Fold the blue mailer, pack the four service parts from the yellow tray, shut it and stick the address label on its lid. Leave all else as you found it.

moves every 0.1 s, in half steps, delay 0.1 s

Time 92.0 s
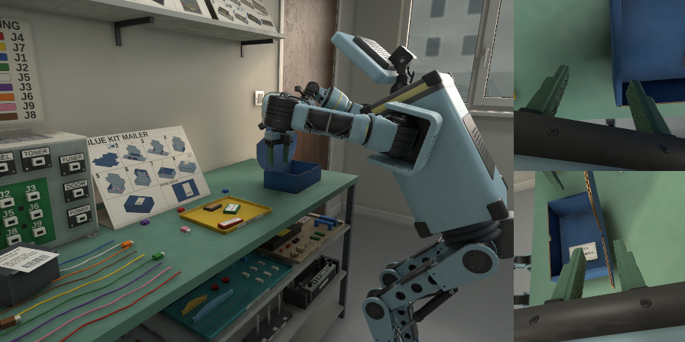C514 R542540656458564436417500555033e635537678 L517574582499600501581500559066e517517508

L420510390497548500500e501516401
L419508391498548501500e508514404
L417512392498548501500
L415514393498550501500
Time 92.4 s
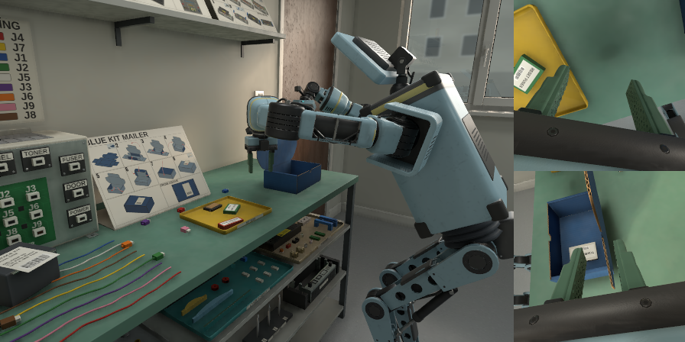C514 R542540656458564436416500555033e635537678 L500576557500600500597500526066e517521485

L415518396497550500500
L417516399498546501500e515514445
L432514418498538501500e514508461
L453508443498528501500e508504477
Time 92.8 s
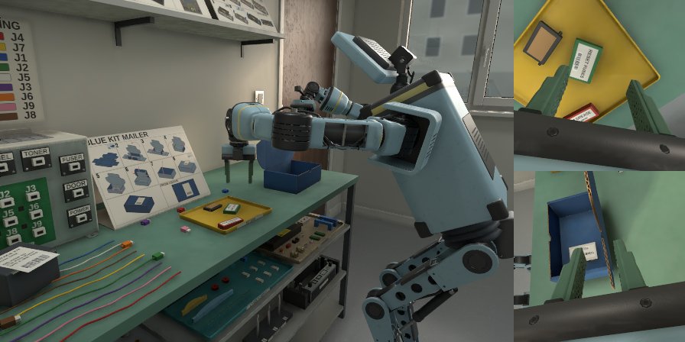C514 R542540656458564436416500555033e635537678 L482580535500600500600500491066e521525470

L475504471498516501500
L493500493
L500500500
hold
L501504502
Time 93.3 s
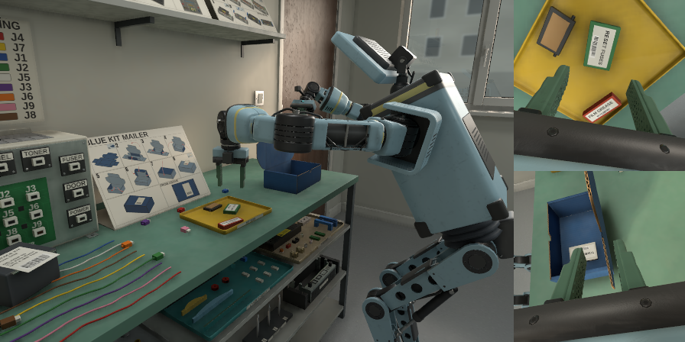C514 R542540656458564436416500555033e635537678 L478581529500600500598500480066e522526467

L502522506500498500500
L501542512
L502564513500498500500
L502576513500496500500
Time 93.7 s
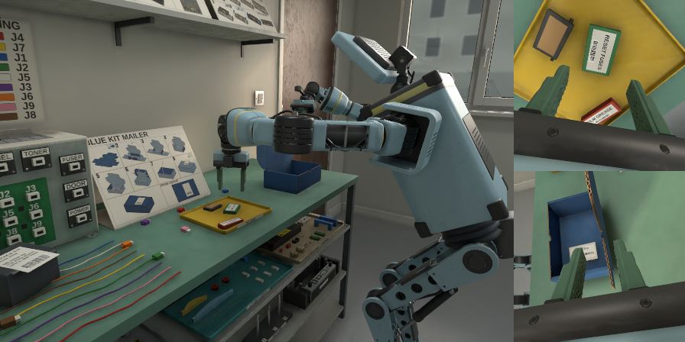C514 R543540656458564436416500555033e635537678 L478586531500600499598500481066e522527468

L501572509
L501554504e497514507
L500534500e500502503
L500518500e502500499
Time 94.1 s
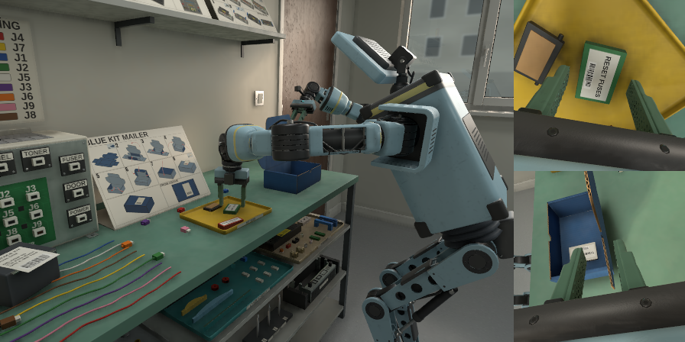C514 R542540656458564436416500555033e635537678 L478600533500600499599500483066e520532471

L500508500e500504500
hold
hold
L500498500500500500460
